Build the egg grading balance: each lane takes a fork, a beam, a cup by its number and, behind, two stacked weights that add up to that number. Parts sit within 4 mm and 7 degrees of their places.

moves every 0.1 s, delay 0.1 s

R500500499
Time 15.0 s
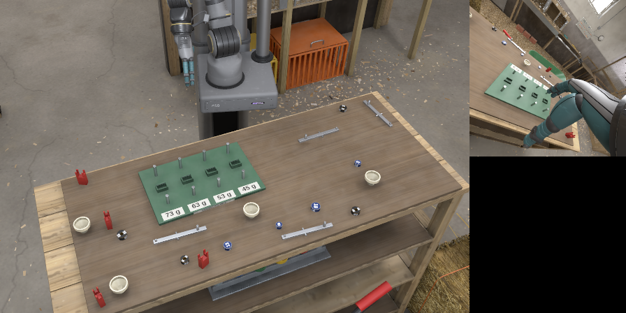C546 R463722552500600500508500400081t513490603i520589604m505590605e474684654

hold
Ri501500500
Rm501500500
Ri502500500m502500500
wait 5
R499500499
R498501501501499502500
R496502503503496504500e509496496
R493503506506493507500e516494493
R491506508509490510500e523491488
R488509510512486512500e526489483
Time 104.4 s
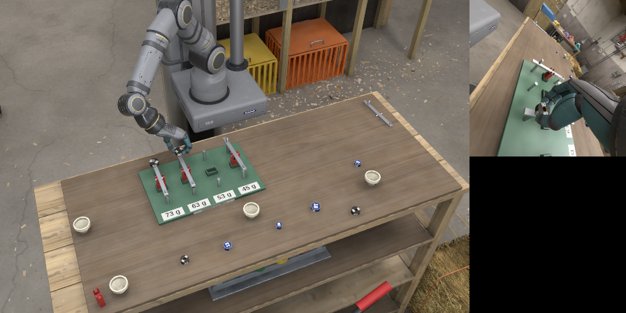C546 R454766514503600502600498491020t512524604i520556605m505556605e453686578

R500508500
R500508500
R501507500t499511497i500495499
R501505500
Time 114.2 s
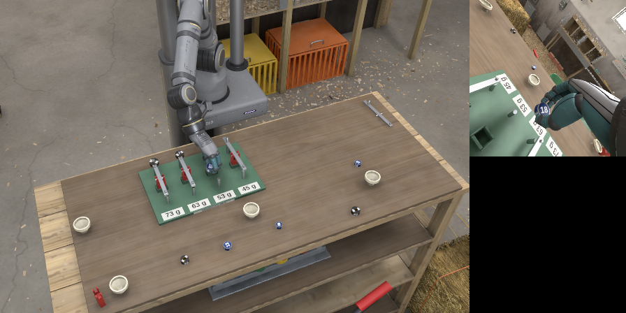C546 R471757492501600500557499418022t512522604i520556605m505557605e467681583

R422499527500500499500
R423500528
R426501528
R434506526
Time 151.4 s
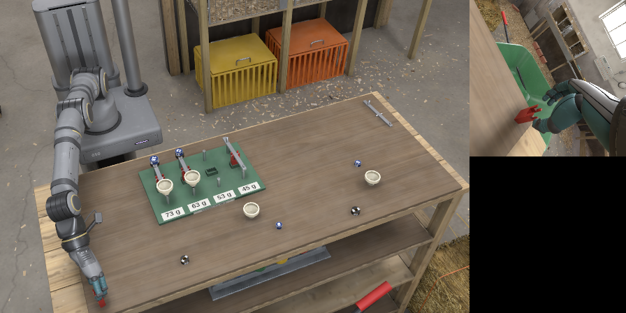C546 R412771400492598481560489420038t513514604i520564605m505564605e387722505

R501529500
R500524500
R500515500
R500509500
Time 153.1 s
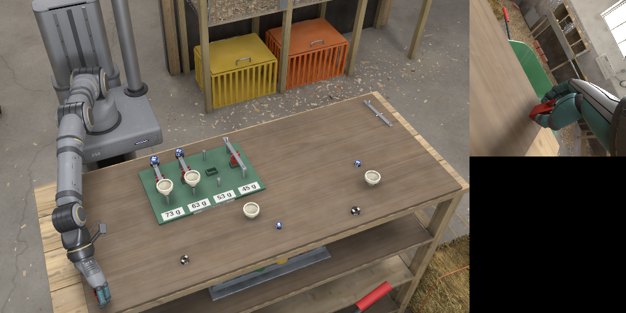C546 R413780400492598481559490420021t513523604i520557605m505557605e387725505

hold
Rm500494498
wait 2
R500494501
R501487504500499500500
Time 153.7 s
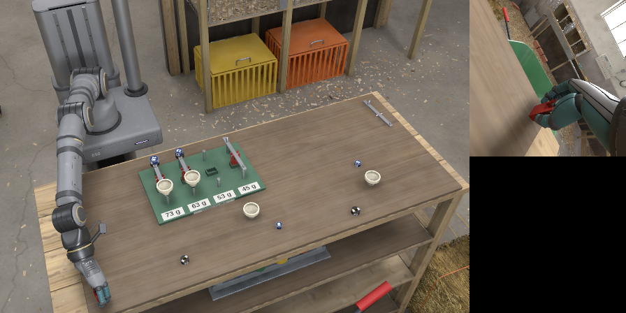C546 R413780400492598481559490420021t513522604i520556605m505556605e387725505

R507474513500495500500
R514462524500491500500
R523452539500486500500
R530446552501481500500
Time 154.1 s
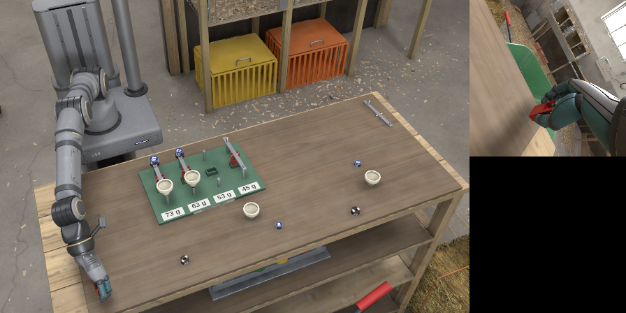C546 R415772404493598481563489423021t513522604i520556605m505556605e386714508

R535444560501478500500
R538446565501476500500
R539454566501476500500
R539464566501476500500
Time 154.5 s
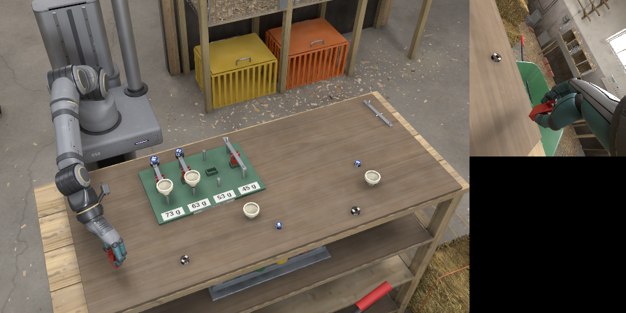C546 R425756421498598480578489439021t513522604i520556605m505556605e383697520

R539477566501476500500
R539488566501476500500
R540495566501475500500e501479528
R539498565501475500500
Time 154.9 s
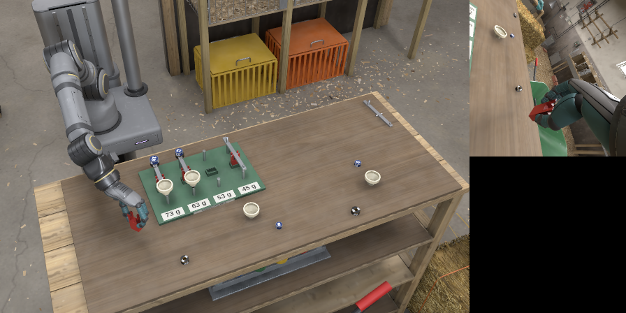C546 R439749443503598480592490463021t513522604i520556605m505556605e382689530

R539499565501476500500
R539500565501476500500
R539500565501476501500
R539500564501476501500
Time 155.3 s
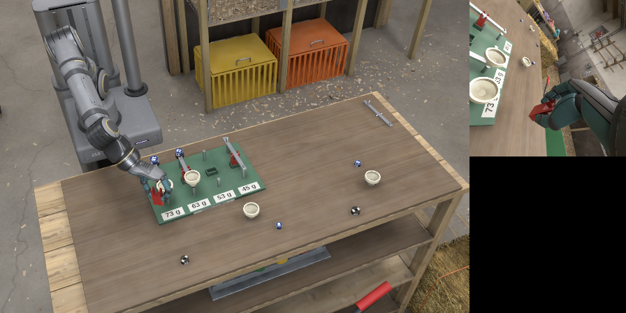C546 R449749460507598482598490484021t513522604i520556605m505556605e383684537

R539500564501476501500
R539500564501476500500
R539503564501476500500
R538508564501476500500
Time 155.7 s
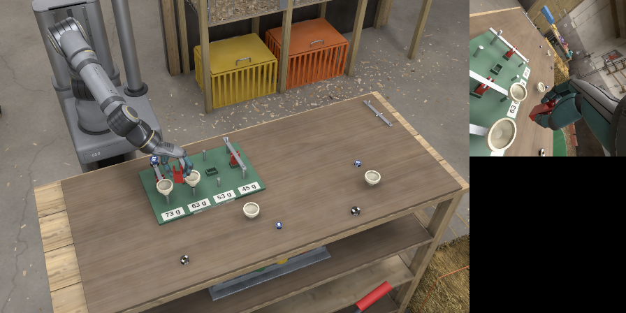C546 R463749483511598485599491512021t513522604i520556605m505556605e385682542

R538518563501476500500
R537527561500477500500
R532536552500481500500
R525541542500485500500
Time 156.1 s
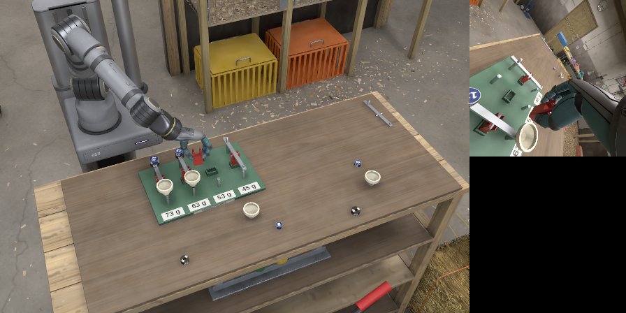C546 R474756501514598488593491535021t513522604i520556605m505556605e388683541

R516543527500490500500
R509540515
R503532506
R501523502
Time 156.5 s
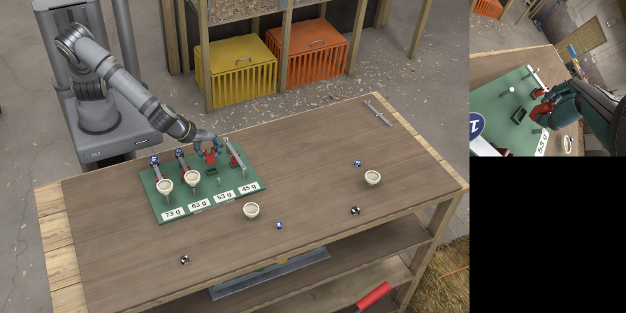C546 R479767508514598489590492543021t513522604i520556605m505556605e390686534

R500513500
R499507500
hold
hold
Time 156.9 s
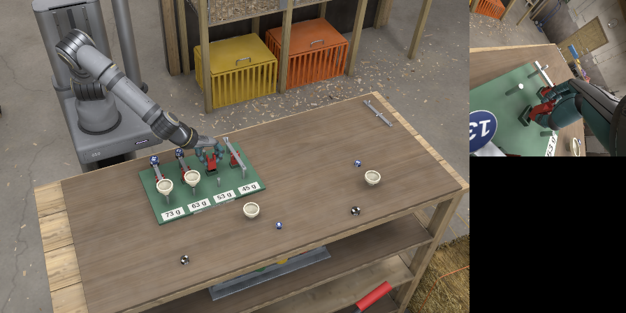C546 R479772508515598489590492543021t513522604i520556605m505556605e391688532

hold
hold
R500500499501500501500
R500502499501499502500
R500504499t500512497i500494499
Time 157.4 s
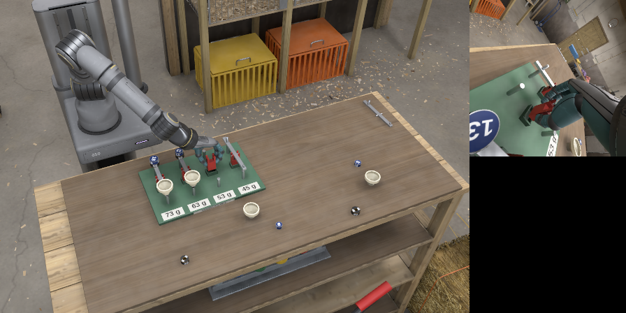C546 R479772508514598490590492543021t513522604i520556605m505556605e391688532

R500506499
R499507499
R499507500
R499507500
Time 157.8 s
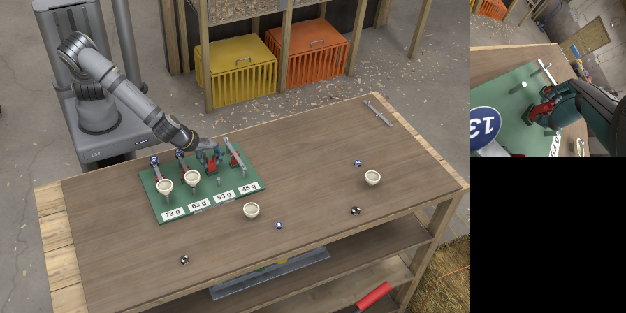C546 R479774508513599490590493544021t512523604i521556605m505556605e392689531

R499507500
R500508500
R500507499
hold
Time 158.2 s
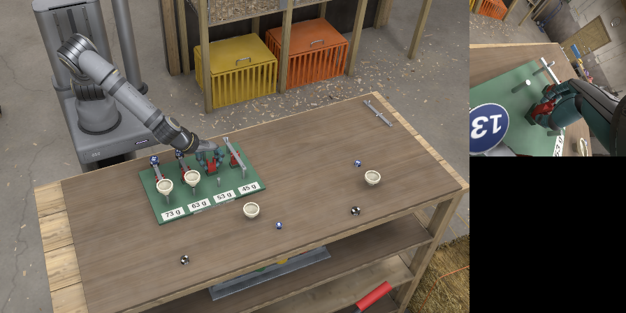C546 R479776508513599490590493544021t512523604i521556605m505556605e392690530

hold
hold
R499500500
hold
hold
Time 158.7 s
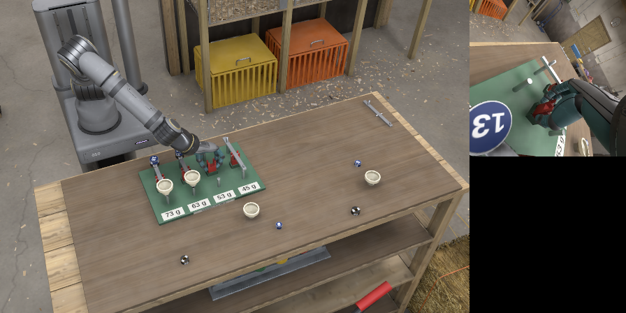C546 R479777508513599490590493544021t512523604i521556605m505556605e392690529

Rt500507498i499497499m500497499
R500499500t500501500i500499500m500499500
Rt500499500i500501500m500501500
Rt500498500i500502500m500502500
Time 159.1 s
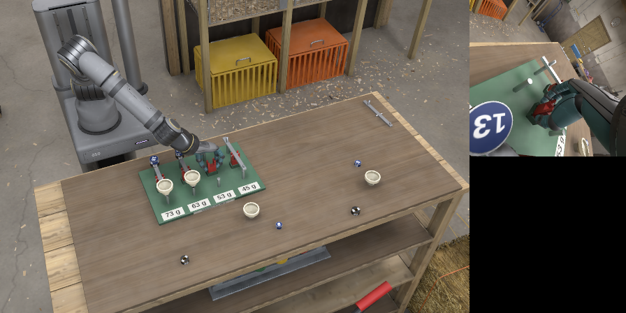C546 R479777508513599490590493544023t512521604i521556606m505557605e392690529

R499499499t500498500i500503500m500503500
R499498499t500498500i500503500m500503500
R499493499t500494500i500507500m500506500
R499485499
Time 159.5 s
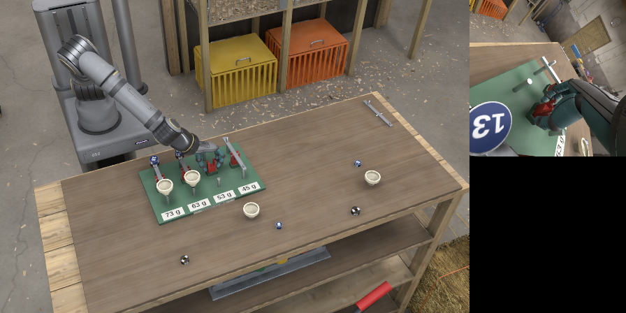C546 R479776508513599490590493544030t512518604i521560606m505561605e392690530

R499472496501502500500i499504500
R498459491501504501500t501500500i499499500m500499500
R496450477501510501500
R492447461502517502500
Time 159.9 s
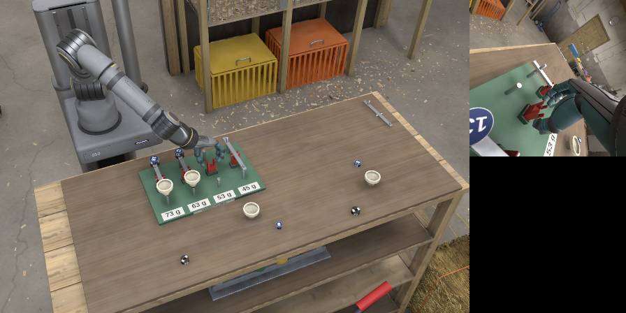C546 R478767506512599490591493540035t513515604i520563606m505563605e391686535

R489453444502525502500t500501500
R486463432503531503500
R485476425504534503500
R484488422504535503500
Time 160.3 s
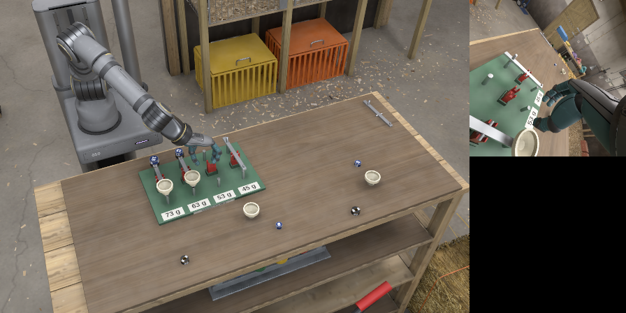C546 R475754488506599491599495513034t513516604i520562606m505562605e391685536

R484498420504536502500
R484507420504536502500
R484518420504536501500
R484529420504536501500
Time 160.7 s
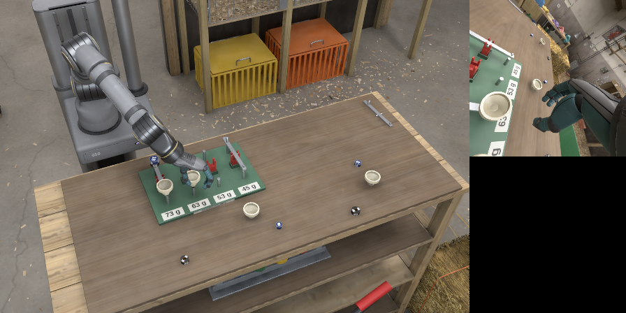C546 R470755464501600494597498476033t513516604i520562606m505562605e395691529

R483539420504536500500
R483545422504536500500
R485547429503532500500
R487546440502527500500
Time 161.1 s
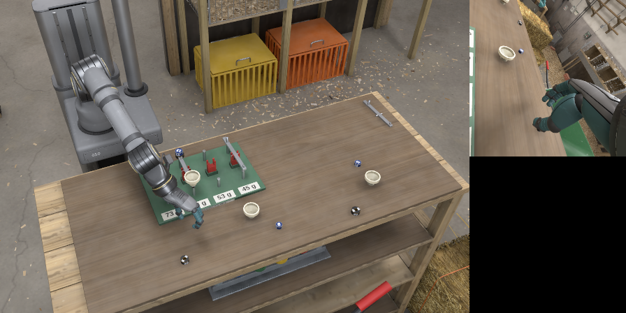C546 R465768438499600500580500439033t513516604i520562606m505562605e402704519

R491538458501519500500
R494528475501512500500
hold
R499508495
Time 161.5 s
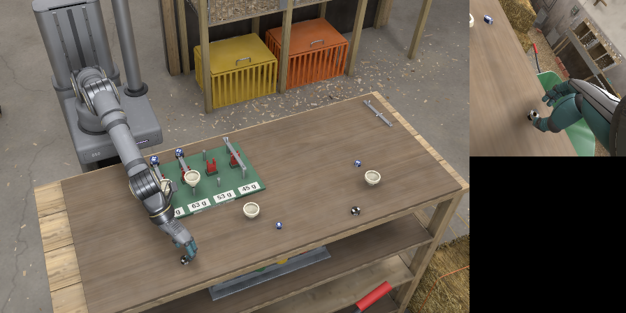C546 R463777430499600501571502429033t513516604i520562606m505562605e406714514

hold
hold
hold
hold
R499507501499500499500
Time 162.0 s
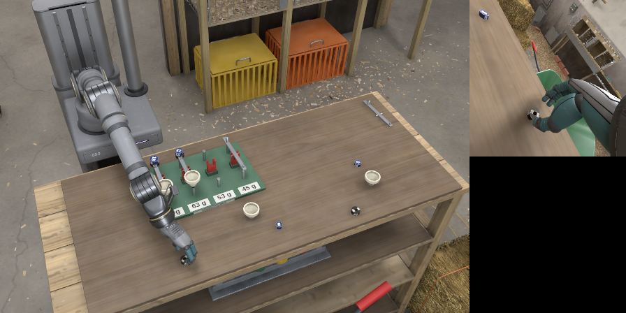C546 R463777430499600501570501429033t513516604i520562606m505562605e406715513

R499513501
R499518501498500499500
R499518501
R499515501
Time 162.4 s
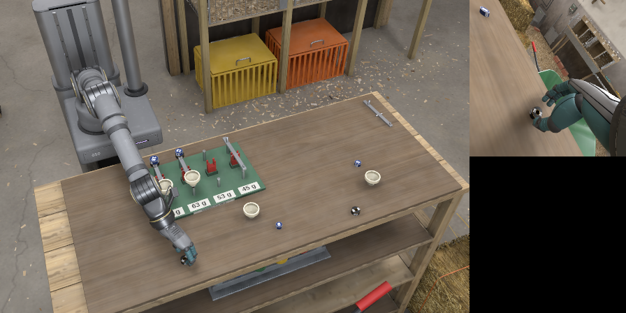C546 R463782430500600500570500429033t513516604i520562606m505562605e406715513

R499510500
hold
R500502500
hold
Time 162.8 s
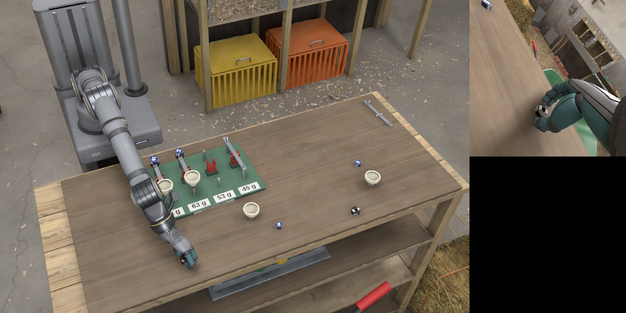C546 R463784430500600499571499429033t513516604i520562606m505562605e406716513

Rt500503500i500496500m500498500
Rt500508500i500491500m500492500
Rt500512500i500488500m500488500
Rt500511500i500494500
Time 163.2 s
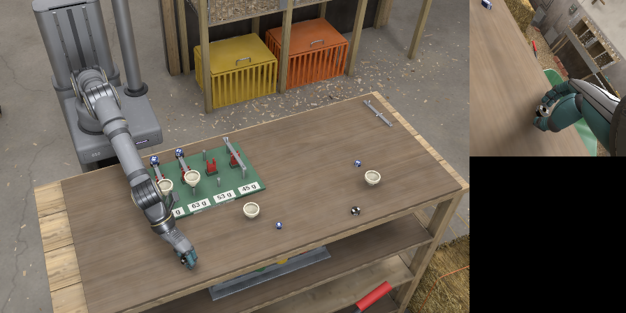C546 R463784430500600499571499429025t513520604i520557606m505558605e406716513

Rt500504500i500495500m500495500
Rt500502499i499497499m500499499
Rt501507497i499494498m500497498
Rt501513495i499493497m500495497
